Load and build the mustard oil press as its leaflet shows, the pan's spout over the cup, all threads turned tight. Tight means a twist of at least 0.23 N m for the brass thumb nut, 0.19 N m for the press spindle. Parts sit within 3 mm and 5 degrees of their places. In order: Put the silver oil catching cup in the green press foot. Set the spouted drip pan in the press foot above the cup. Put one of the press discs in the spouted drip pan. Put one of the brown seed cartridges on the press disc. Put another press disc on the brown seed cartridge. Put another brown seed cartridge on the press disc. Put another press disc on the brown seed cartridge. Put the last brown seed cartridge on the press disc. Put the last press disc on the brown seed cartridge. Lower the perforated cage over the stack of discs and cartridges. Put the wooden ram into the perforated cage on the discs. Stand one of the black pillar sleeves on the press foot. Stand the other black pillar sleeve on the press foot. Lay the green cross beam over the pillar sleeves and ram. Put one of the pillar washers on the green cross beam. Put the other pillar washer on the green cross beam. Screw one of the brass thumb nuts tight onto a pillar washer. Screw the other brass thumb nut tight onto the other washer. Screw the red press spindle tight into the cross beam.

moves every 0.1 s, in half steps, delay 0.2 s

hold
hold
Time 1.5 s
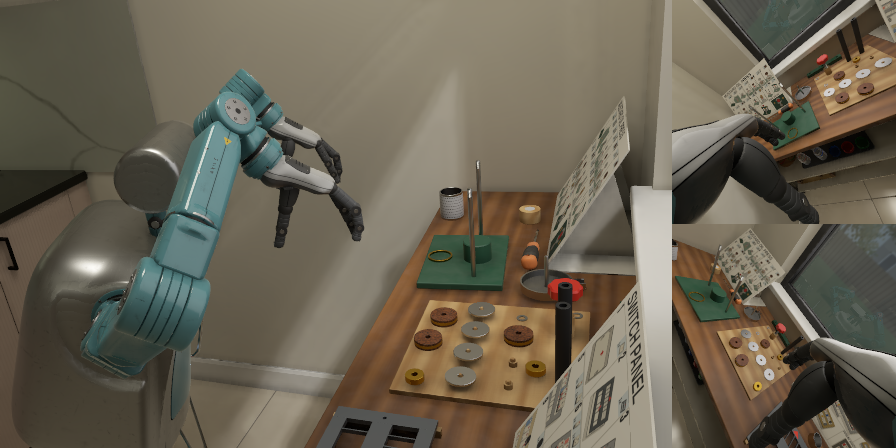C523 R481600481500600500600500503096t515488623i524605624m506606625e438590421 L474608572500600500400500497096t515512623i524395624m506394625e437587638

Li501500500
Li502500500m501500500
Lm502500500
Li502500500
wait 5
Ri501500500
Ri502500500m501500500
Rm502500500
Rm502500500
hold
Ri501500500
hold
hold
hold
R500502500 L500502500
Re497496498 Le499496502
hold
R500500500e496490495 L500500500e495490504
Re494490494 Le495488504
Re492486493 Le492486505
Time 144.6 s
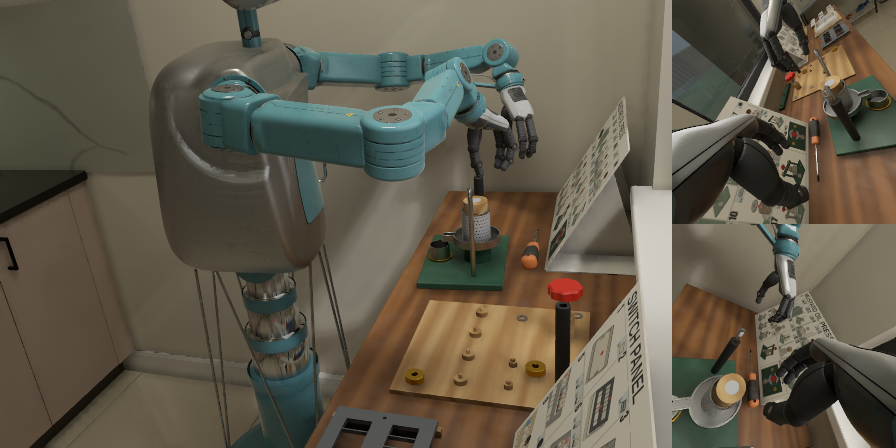C523 R566610561501600500586499551039t515520624i523574625m506573625e514568485 L592619615500600500478500597058t515490625i524417625m507417626e529577674

R502510384
R501510386
R504508385e441494448
R504508385e442490453
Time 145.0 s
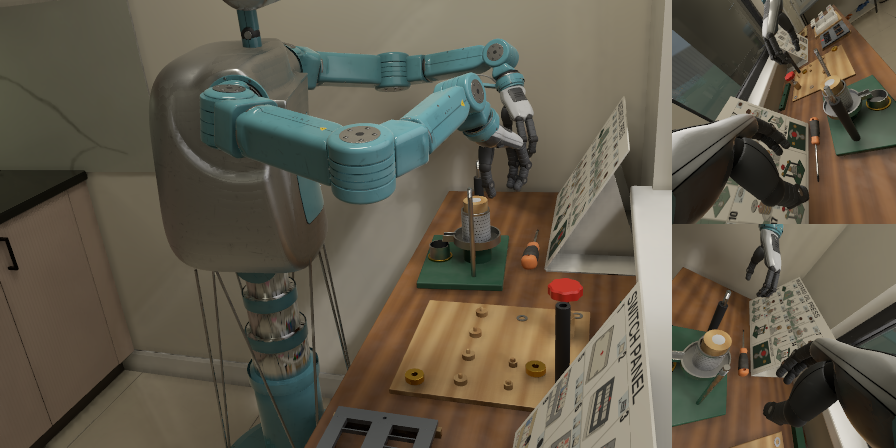C523 R566612534500600500586499551039t515520624i523574625m506573625e498570466 L592619615500600500478500597058t515490625i524417625m507417626e529577674

R504510385e443490459
R501510386
R502510384
R502510384
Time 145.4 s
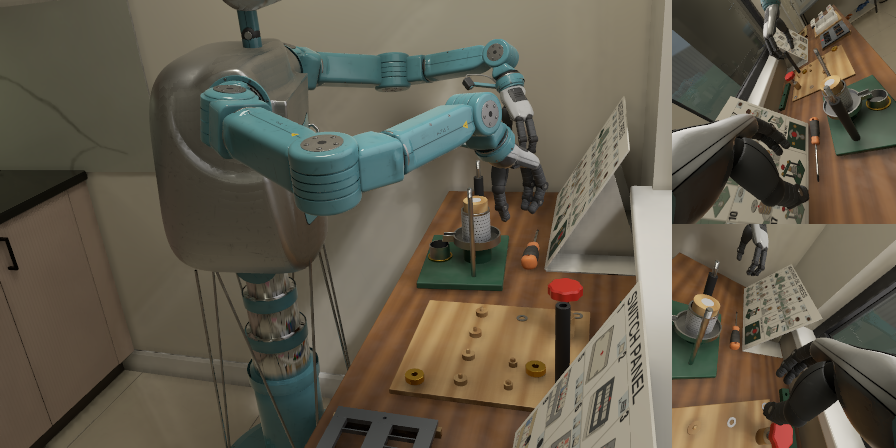C523 R567614510500600500586499551039t515520624i523574625m506573625e486568457 L592619615500600500478500597058t515490625i524417625m507417626e529578674

R502510384
R502510384
R501510386
R503510387
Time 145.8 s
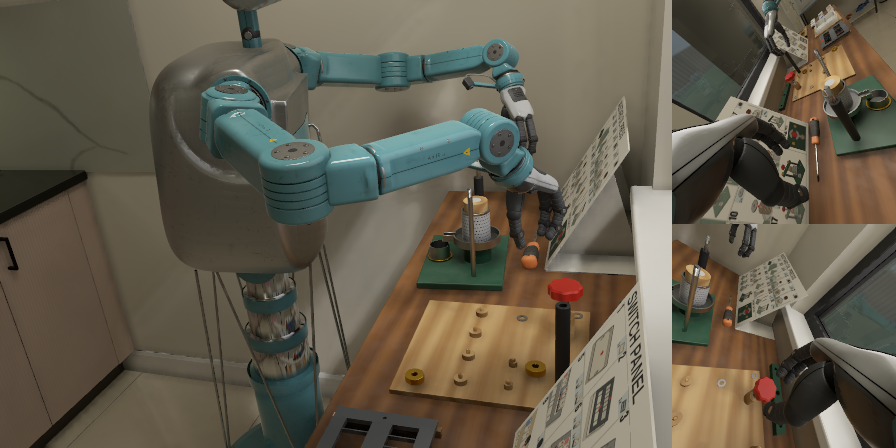C523 R567616489500600501586499551039t515520624i523574625m506573625e480568454 L592618615500600500478500597058t515490625i524417625m507417626e529578674

R504512390
R504514397
R501516421e510498503
R500514446
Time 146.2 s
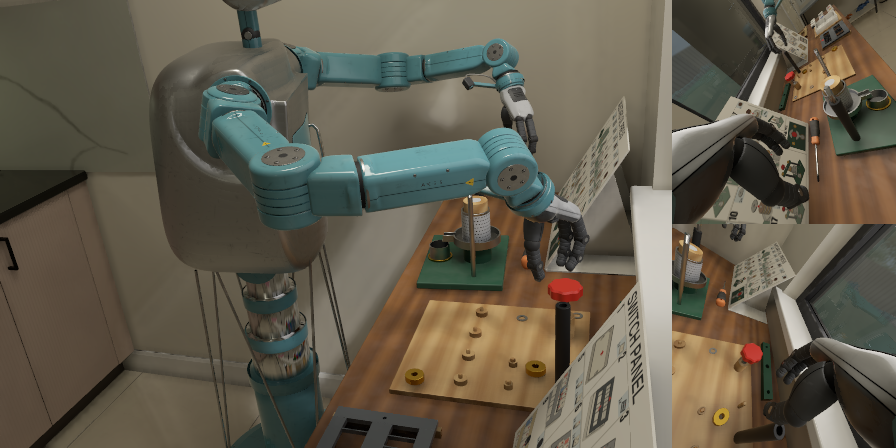C523 R567618463500600501586499551039t515520624i523574625m506573625e477569453 L592619615500600500478500597058t515490625i524417625m507417626e529578674

R500508472
hold
hold
hold
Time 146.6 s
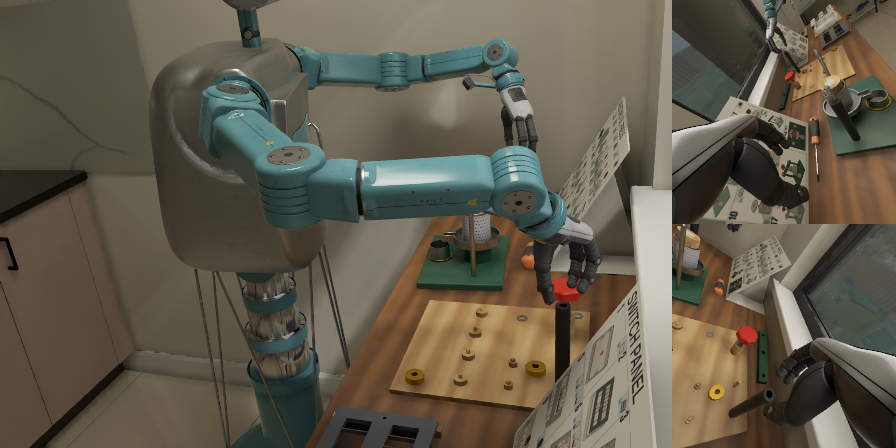C523 R567620456500600501586500551039t515520624i523574625m506573625e478569453 L592619615500600500478500597058t515490625i524417625m507417626e529577674

hold
R502518501t500503500i500498500m500497500
R501534503t500505500i500495500m500495500
R501546503
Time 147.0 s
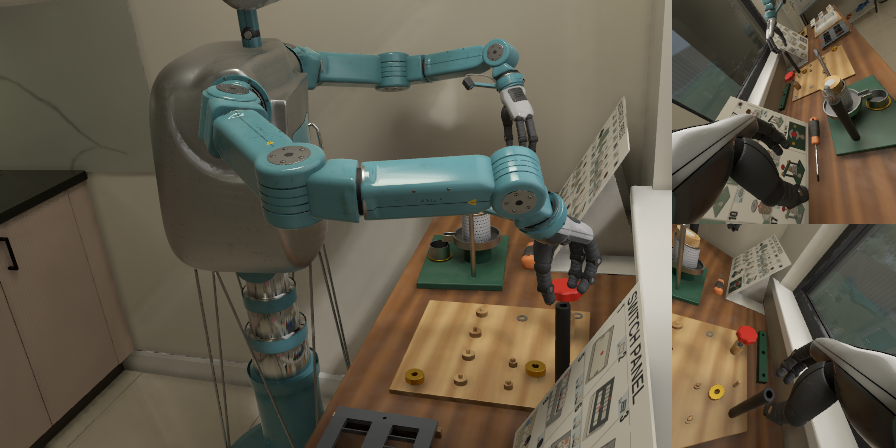C523 R567621456500600500586500551038t515520624i523573625m506573625e478570453 L592618615500600500478500597058t515490625i524417625m507417626e529577674

R500544500t499500500i501500500m501500500
R498538499t500504499i500498499m500498499
R500526500t500501500i500498500m500499500
R500514500t500503500i500498500
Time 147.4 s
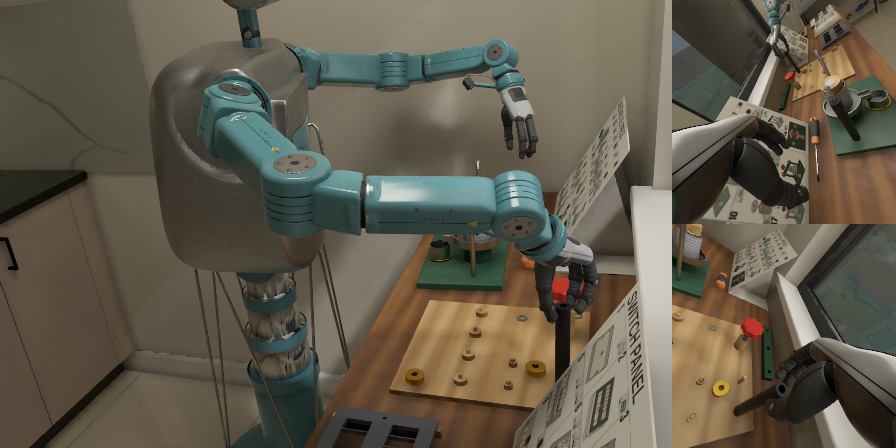C523 R567630456500600500586500551031t515524624i524570625m506570625e479573454 L592619615500600500478500597058t515490625i524417625m507417626e529577674

Rt500507499i500497500m500496499
Rt500500501i500500501m500499500
Rt500499500
Ri500501500m500502501
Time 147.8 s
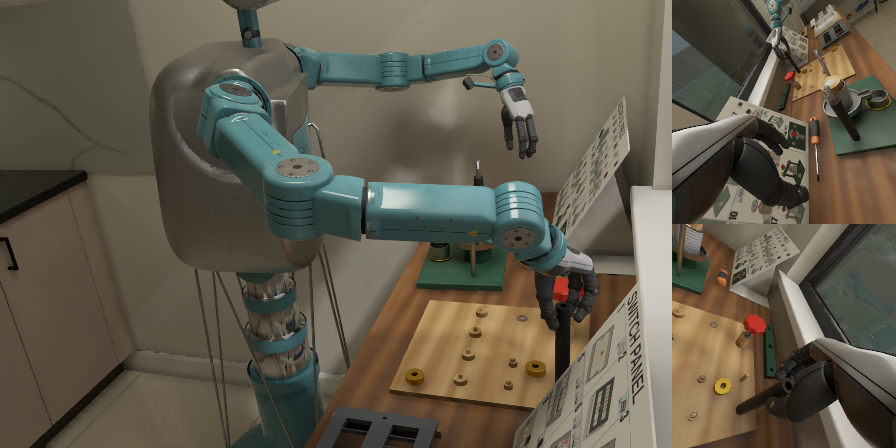C523 R567632456500600500586500551023t515529624i524567625m506566625e479574455 L592618615500600500478500597058t515490625i524417625m507417626e529577674

hold
Rt500504500i500493499m500495500
Ri500495500m500495500
Rm500495500
Rt500504500i500496500m500495500
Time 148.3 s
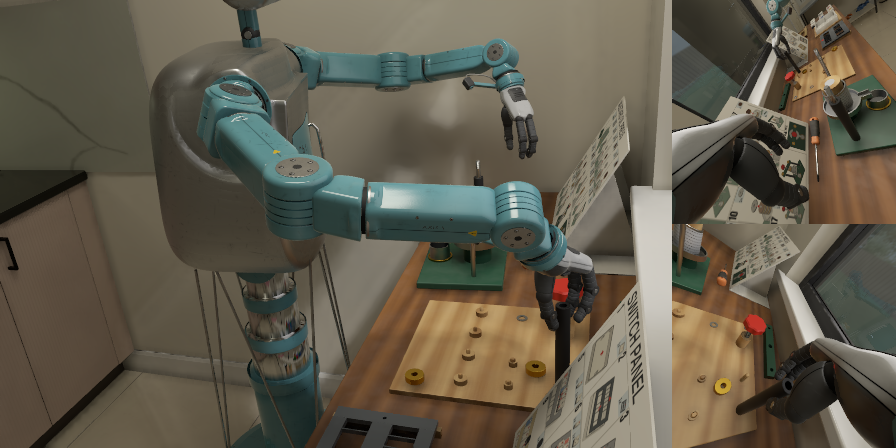C523 R567632456500600500586500551023t515528624i524565625m506565625e479574455 L592619615500600500478500597058t515490625i524417625m507417626e529577674

Ri500495500m500495500
Rt500504500i500495500m500495500
Rt500501500i500499500m500499500
Rt501507498i499498499m500498498
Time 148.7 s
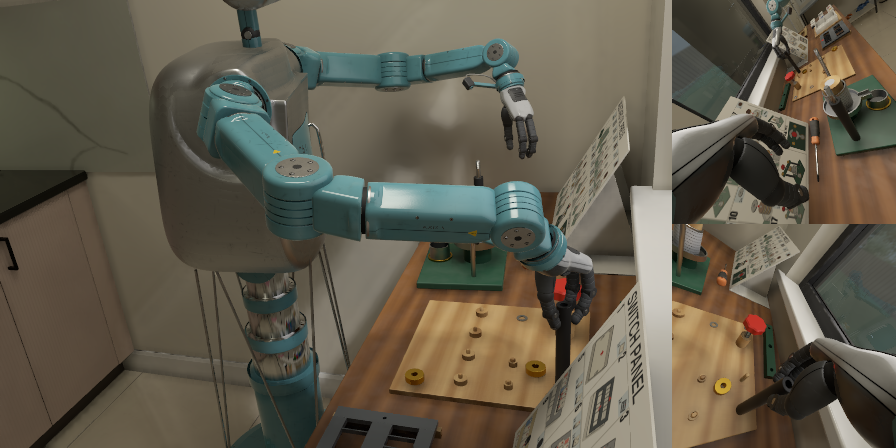C523 R567632456500600500586500551016t515530624i524561626m506560626e479574455 L592619615500600500478500597058t515490625i524417625m507417626e529577674

Rt501513496i499496498m500496497
Rt501515495i499493497m500494497
R500490500
R500470500i499492498m500493498
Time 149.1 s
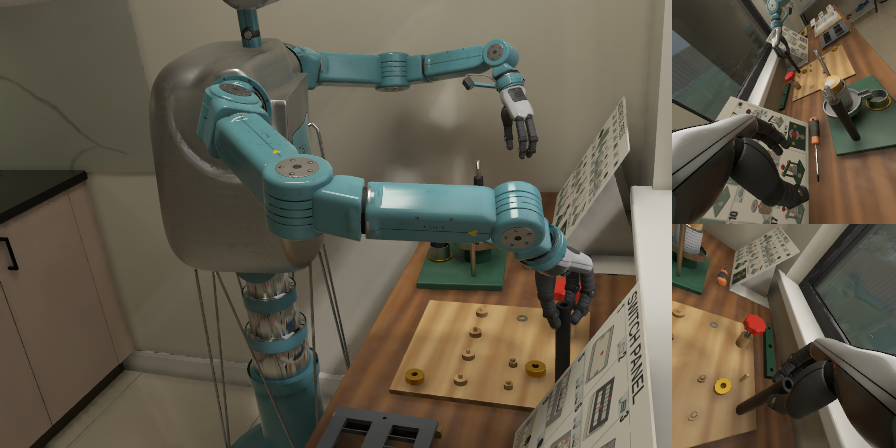C523 R567632456500600500586500551013t515532624i524561626m506559625e479574455 L592619615500600500478500597058t515490625i524417625m507417626e529577674

R500452500t501513496
R500444500m499493497
R501446503i498492497
R500452507
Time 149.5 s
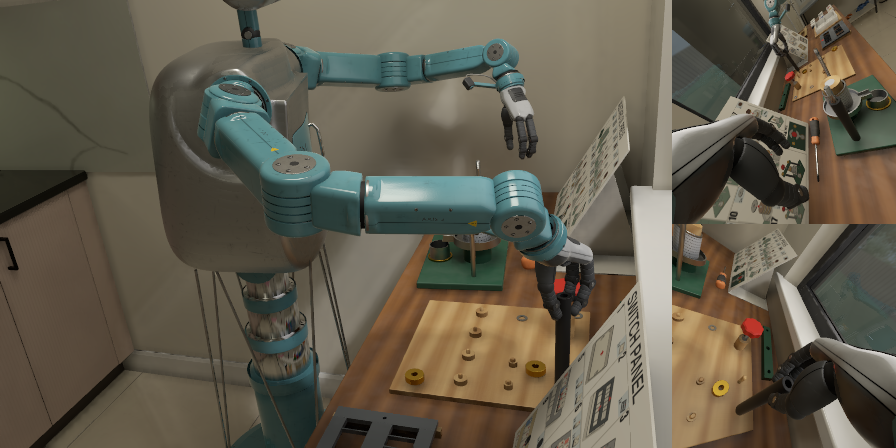C523 R567625456500600500586500551012t515532624i525560626m507559625e478571454 L592619615500600500478500597058t515490625i524417625m507417626e529577674

R496456526
R492454551
R488450577 L500500500
R486450592e488478493
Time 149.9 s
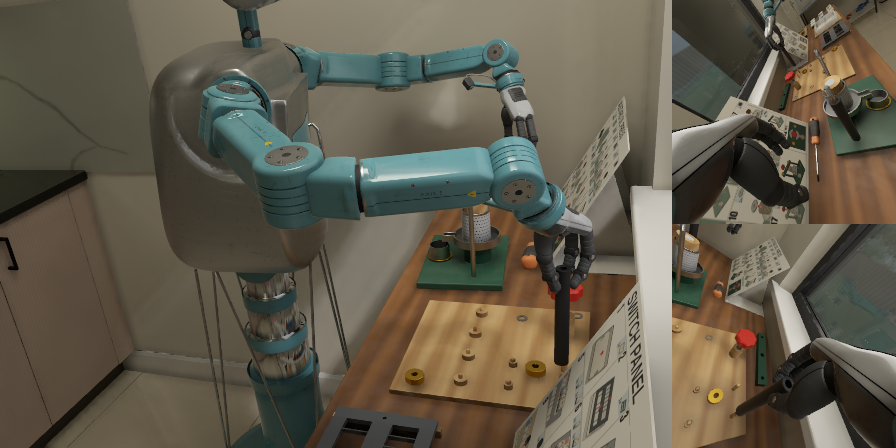C523 R567616460500600500586500551012t515532624i524560625m506559625e476568452 L592619615500600500478500597058t515490625i524417625m507417626e529577674

R485450598e493478496
R484450600e504484500
R484450603e510488503
R484450603e519486507
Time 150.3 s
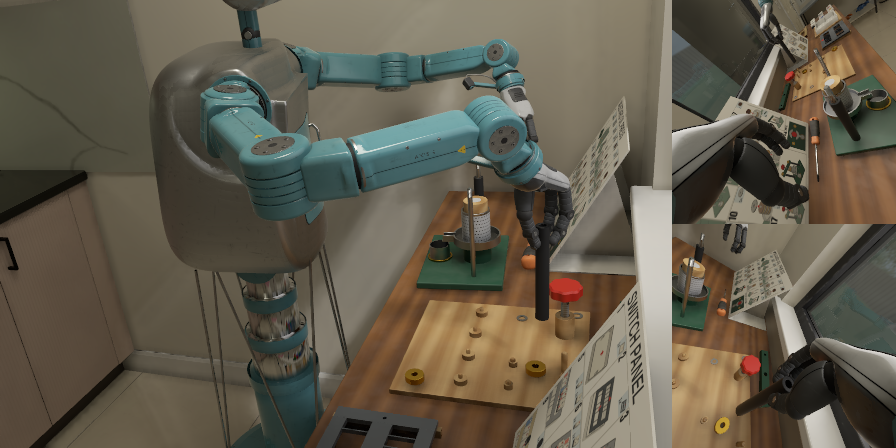C523 R564605479500600500586500551012t515532624i524560625m506559625e475564452 L592618615500600500478500597058t515490625i524417625m507417626e529577673

R484448603e529482510
R484452603 Le501496503
R485452601
R485450601
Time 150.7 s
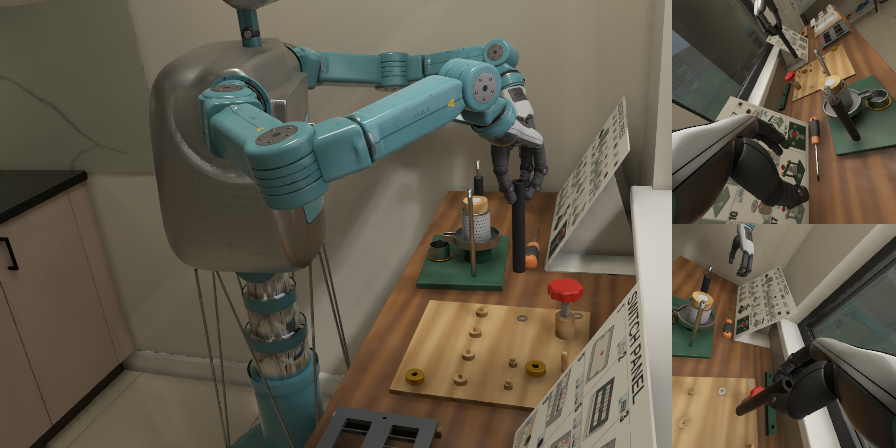C523 R561595500500600500586500551012t515532624i524560625m506559625e480561453 L592619615500600500478500597058t515490625i524417625m507417626e529577674

R483450602
R484450603
R485450601
R484452603
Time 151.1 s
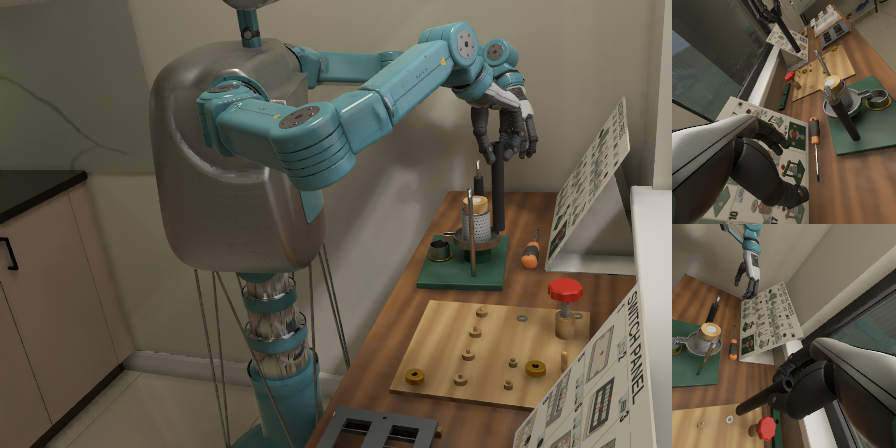C523 R558586518500600500586500551012t515532624i524560625m506559625e487557457 L592619615500600500478500597058t515490625i524417625m507417626e529577674

R485454601
R485456598
R487464583e543466552
R489478564e531472542
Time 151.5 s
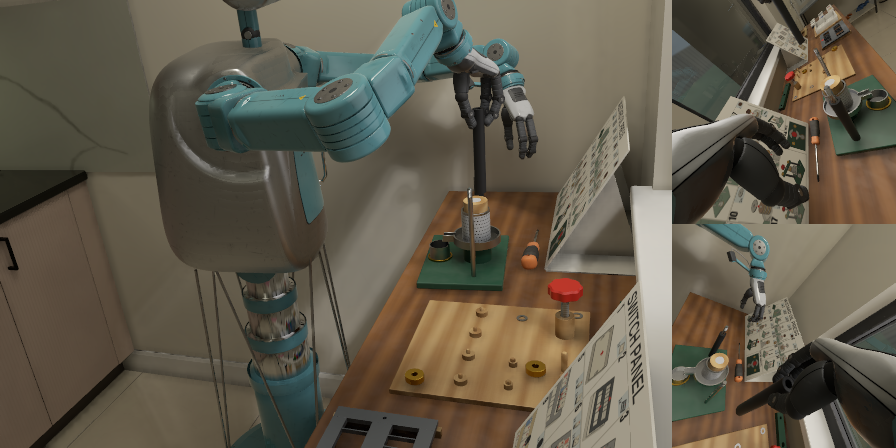C523 R555576540500600500586500551012t515532624i524560625m506559625e500551467 L592619615500600500478500597058t515490625i524417625m507417626e529577674

R493492538
R498498515
Rm500495498
hold
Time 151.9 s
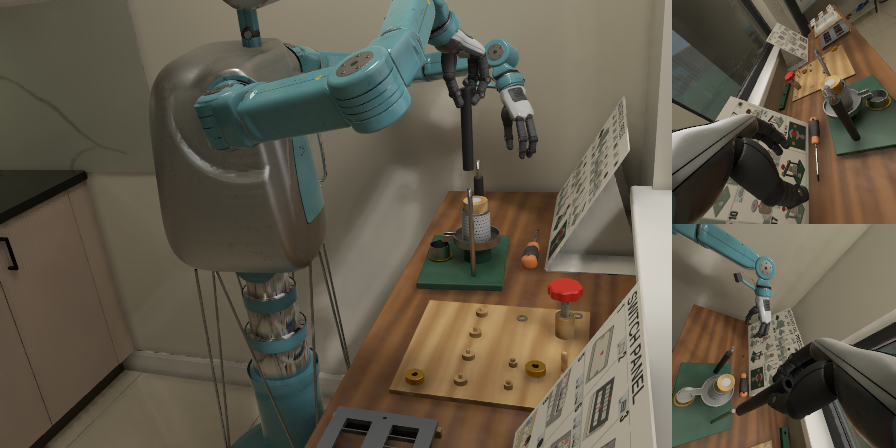C523 R553571554500600500586500551012t515532624i524560625m506559625e507546476 L592619615500600500478500597058t515490625i524417625m507417626e529577674

hold
hold
hold
hold
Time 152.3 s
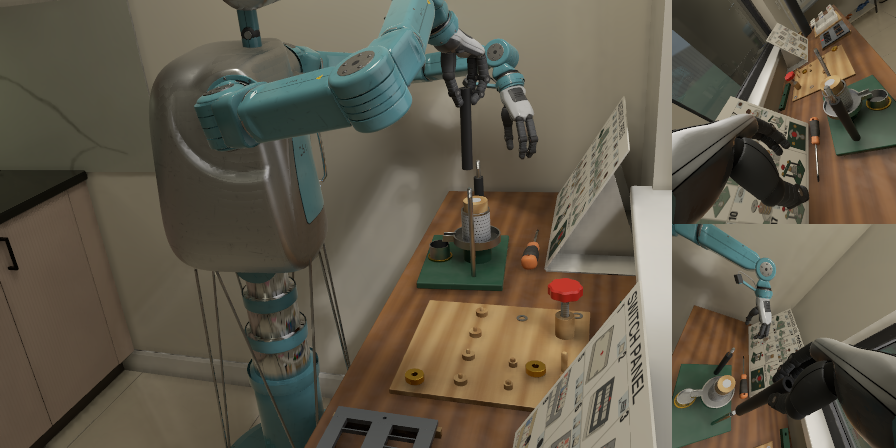C523 R553571554500600500586500551012t515532624i524560625m506559625e507546476 L592619615500600500478500597058t515490625i524417625m507417626e529577674

R502512501
R502526501
R502536501
R503536499
R500532500
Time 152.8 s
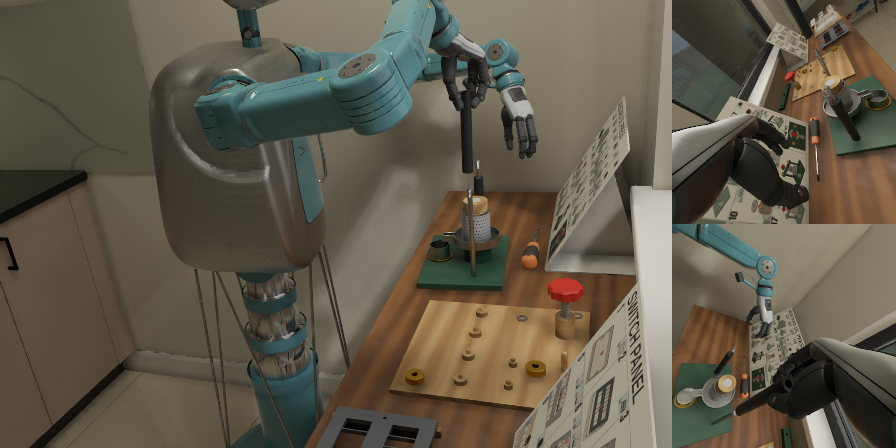C523 R553575554500600500586500551012t515532624i524560625m506559625e507548476 L592619615500600500478500597058t515490625i524417625m507417626e529577674

R500526500
R500520500
R500514500
R500508500
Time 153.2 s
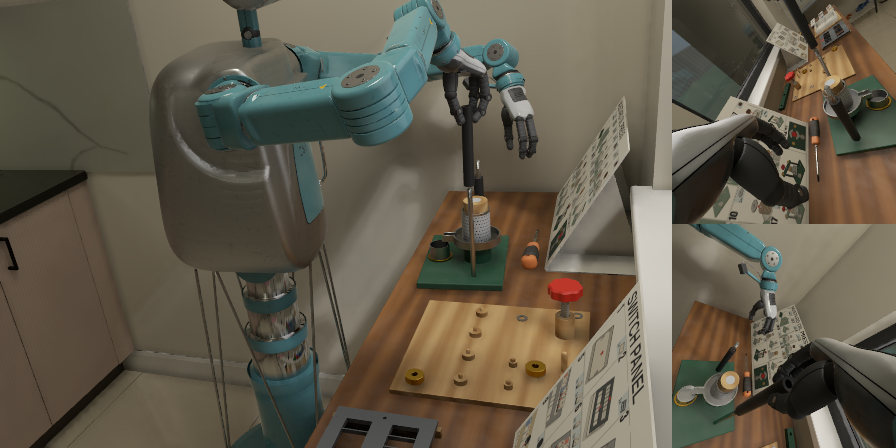C523 R554581554500600500586500551012t515532624i524560625m506559625e507552475 L592619615500600500478500597058t515490625i524417625m507417626e529577674

hold
hold
hold
R503506502
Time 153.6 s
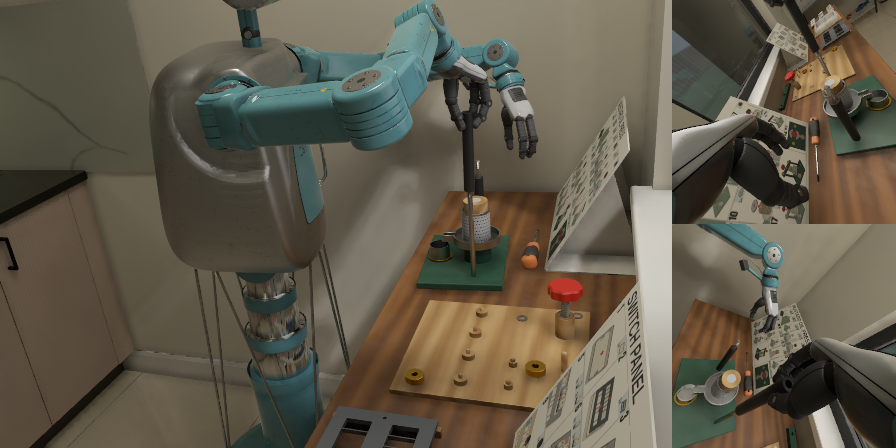C523 R554583554500600500586500551012t515532624i524560625m506559625e507552475 L592619615500600500478500597058t515490625i524417625m507417626e529577674

R507512504
R505516503
R500516500
R494516499
R494516499
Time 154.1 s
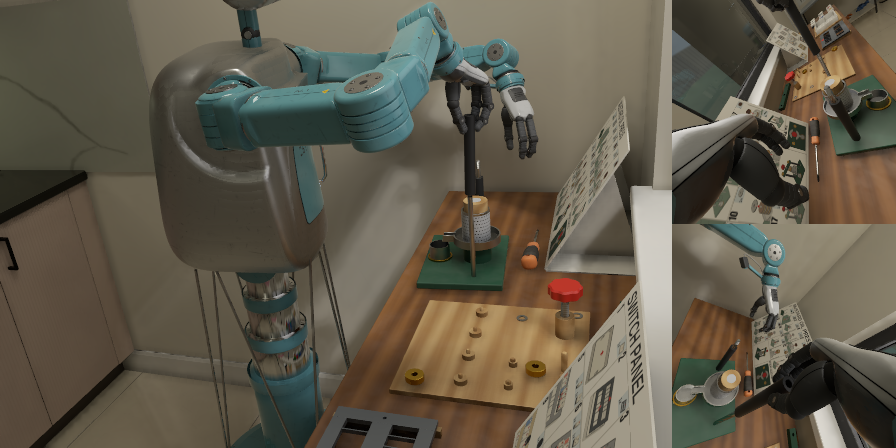C523 R555585554500600500586500551012t515532624i524560625m506559625e508553475 L592619615500600500478500597058t515490625i524417625m507417626e529577674

R495516497
R493516496
R495510497
hold
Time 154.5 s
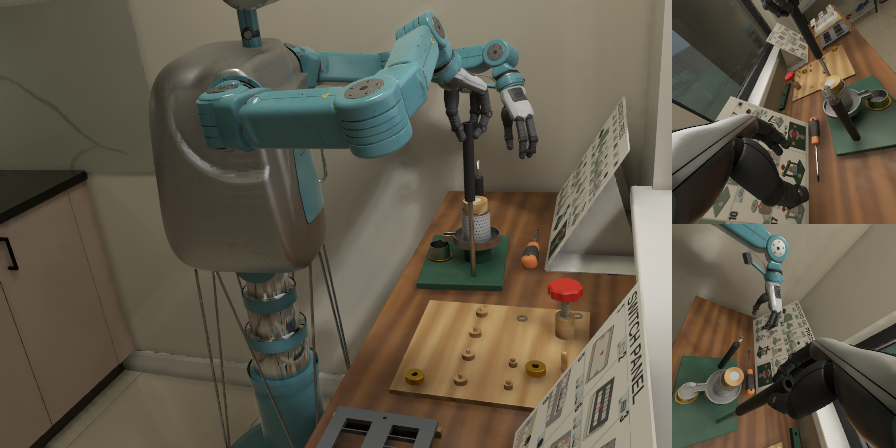C523 R553589554500600500586500551012t515532624i524560625m506559625e507556474 L592619615500600500478500597058t515490625i524417625m507417626e529577674

hold
R500520500
R500544500
R498566499e496526495
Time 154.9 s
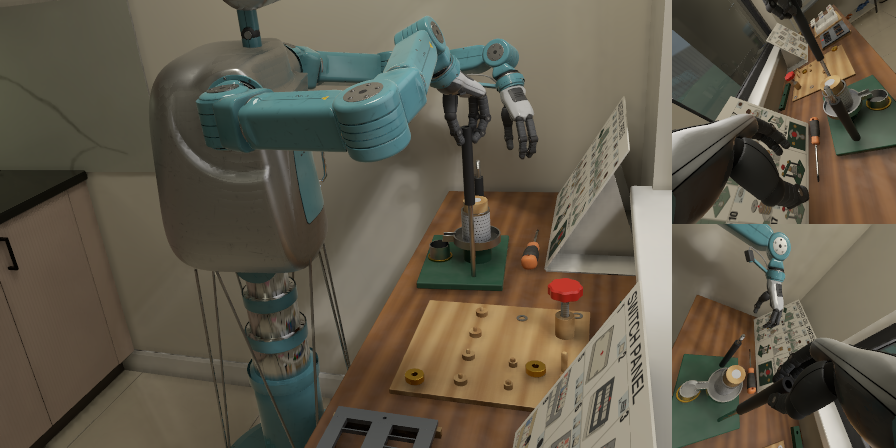C523 R553590554500600500586500551012t515532624i524560625m506559625e506557474 L592619615500600500478500597058t515490625i524417625m507417626e529577674

R500574500
R500578500
R500582500
R500582500
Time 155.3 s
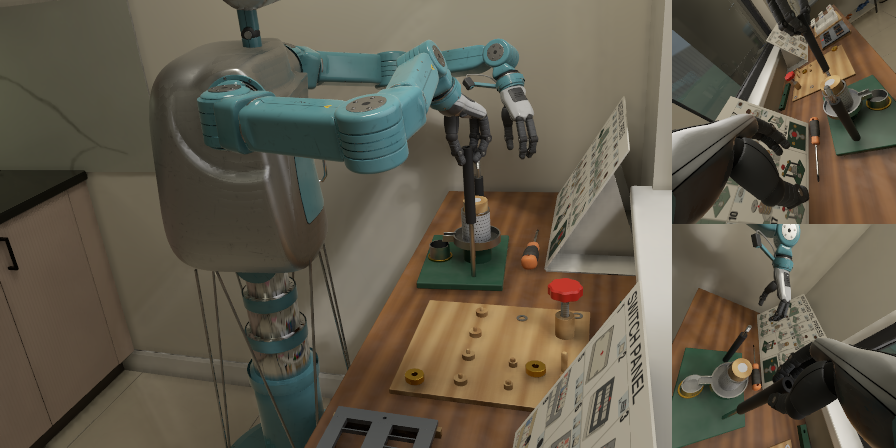C523 R553604554500600500586500551012t515532624i524560625m506559625e506564473 L592619615500600500478500597058t515490625i524417625m507417626e529577674

R498580499
R498574499
R499568502
R499552502e498522503
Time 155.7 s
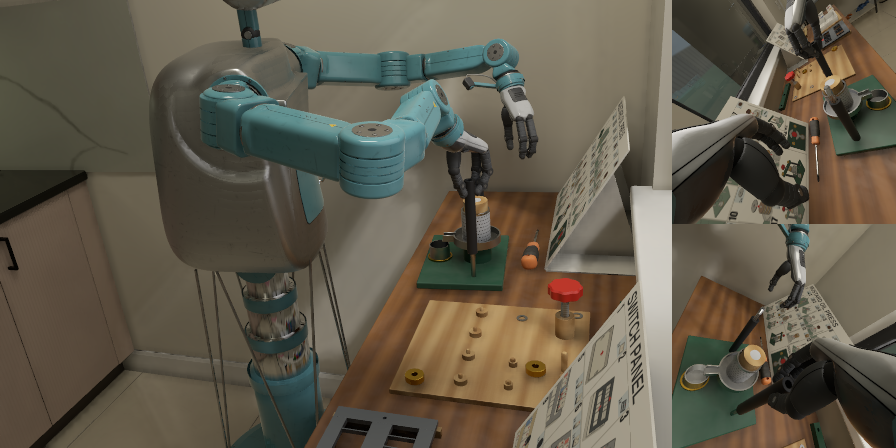C523 R553620553500600500586500551012t515532624i524560625m506559625e504573473 L592619615500600500478500597058t515490625i524417625m507417626e529577674

R499534502
R500514500
hold
hold
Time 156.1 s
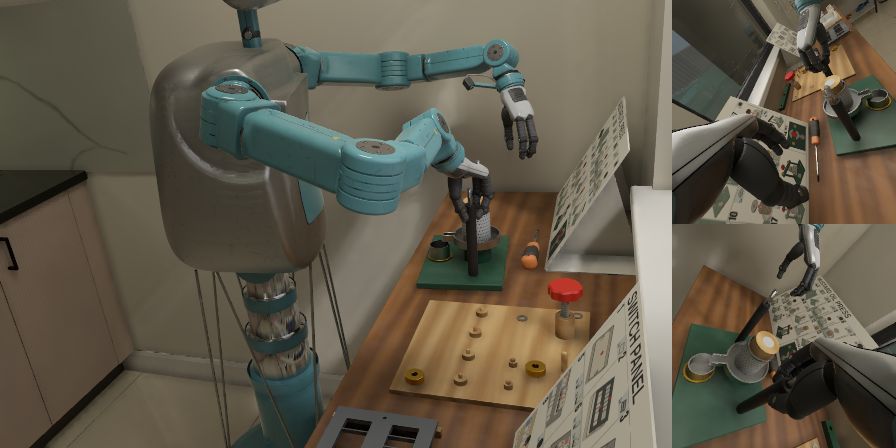C523 R553630554500600500586500551012t515532624i524560625m506559625e504576473 L592619615500600500478500597058t515490625i524417625m507417626e529577674

hold
Rt501507498i499496499m500497499
Rt500501500i500499500m500499500
Rt500499500i500501500m500501500
R499498502t500499500i500502500m500502500
R499482502t500498500i500502500m500503500
R500460500t500498500i500503500m500503500
R500442500t500491500i500508500m500511500
